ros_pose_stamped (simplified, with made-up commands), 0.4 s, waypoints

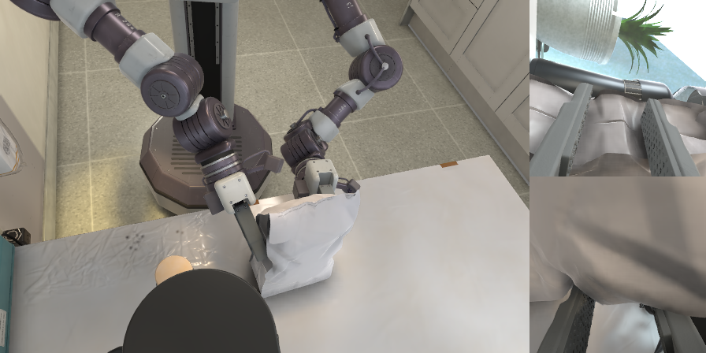R 734 122 116, 73 42 -54, 56 7 82, 41. L 713 249 130, 97 10 22, -22 -3 97, 43. Camera 961 58 693, -54 11 -83, 6 99 10
right_pose: {position: {x: 0.7342, y: 0.1221, z: 0.1157}, orientation: {x: 0.522, y: 0.704, z: 0.440, w: 0.195}}
right_gripper: {position: 0.0409}
left_pose: {position: {x: 0.7133, y: 0.2492, z: 0.1296}, orientation: {x: 0.418, y: 0.463, z: 0.583, w: 0.521}}
left_gripper: {position: 0.0432}

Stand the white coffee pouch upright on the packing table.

right_pose: {position: {x: 0.7340, y: 0.1242, z: 0.1236}, orientation: {x: 0.521, y: 0.703, z: 0.442, w: 0.195}}
right_gripper: {position: 0.0406}
left_pose: {position: {x: 0.7130, y: 0.2480, z: 0.1375}, orientation: {x: 0.418, y: 0.462, z: 0.582, w: 0.522}}
left_gripper: {position: 0.0428}
